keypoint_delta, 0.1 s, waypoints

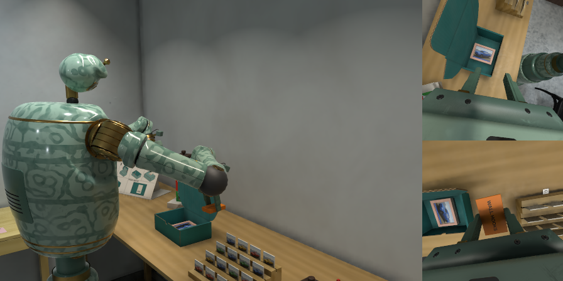R 3 509 1437, 17 98 13, 64 -1 -77, 49. L -248 414 1682, 33 85 -40, -77 -1 -64, 50. Base. Camera 1459, 0 17 99, 100 1 0

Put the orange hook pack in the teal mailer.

R502500499501500498496501505 L501500500504500502497501497 B507565475
